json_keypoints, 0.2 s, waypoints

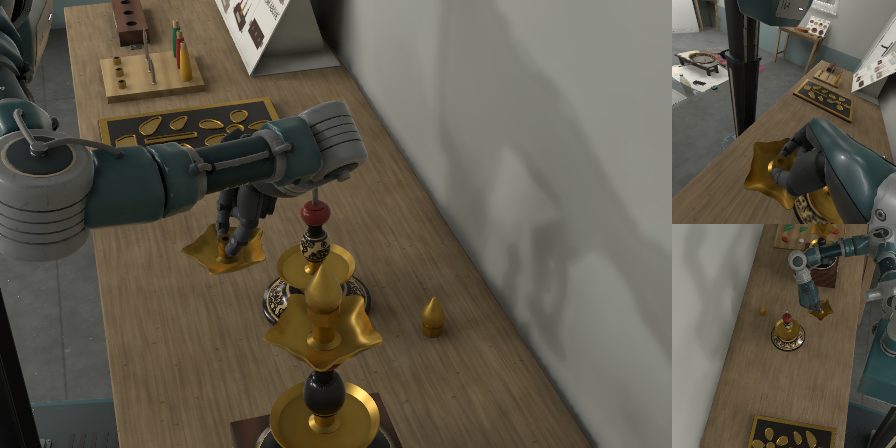R 350 -267 179, -36 -13 -92, -37 93 1, 6, tips 15 32 124, 15 61 126, 7 45 63, -10 43 56, -22 42 51. Base. Camera 402 -1246 888, 7 81 -58, 100 -8 0
{"arm": {"points": [392.6, -251.3, 289.5, 354.6, -279.4, 178.5, 344.9, -255.4, 178.8], "thumb": [15.3, 31.9, 124.1], "index": [15.4, 60.7, 125.6], "middle": [7.0, 44.8, 63.1], "ring": [-10.5, 42.6, 55.8], "little": [-21.9, 41.6, 50.7]}, "base": [0.0, 0.0, 0.000]}

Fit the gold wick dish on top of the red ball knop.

{"arm": {"points": [411.2, -213.9, 323.0, 370.5, -236.8, 212.0, 364.1, -217.8, 212.2], "thumb": [17.3, 49.5, 118.3], "index": [18.8, 42.9, 118.8], "middle": [6.9, 44.9, 63.1], "ring": [-10.7, 42.9, 55.4], "little": [-21.4, 41.5, 50.8]}}
